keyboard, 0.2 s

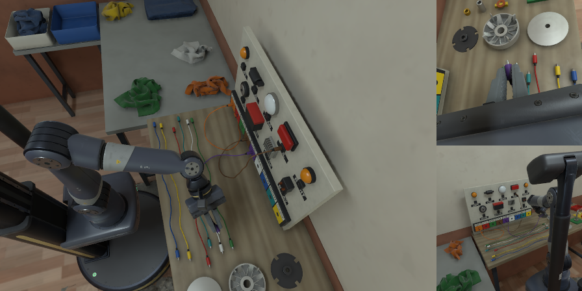R 25 775 171, 35 71 -61, -87 1 -50, 12. Base. Camera 925, 4 86 52, 100 -4 0

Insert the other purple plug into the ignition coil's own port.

> a22 r31 w26 q7 x12
